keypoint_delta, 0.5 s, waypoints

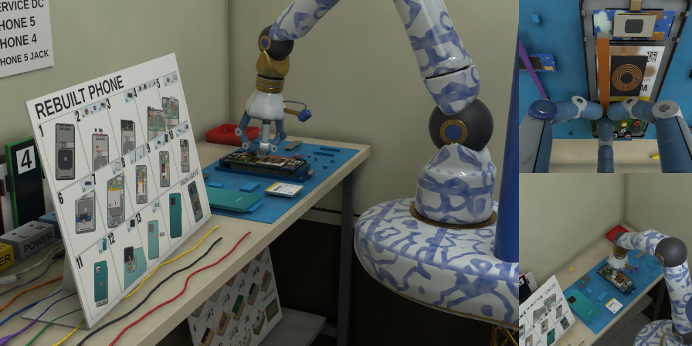R -1 446 1505, -14 99 6, -81 -8 -58, 6, tips 0 -12 132, 9 5 132, -9 5 132. Base. Camera 477, 0 31 95, 100 0 0

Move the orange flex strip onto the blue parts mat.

R500486500497500497504500502t500501500i500499500m501499500 B500500500
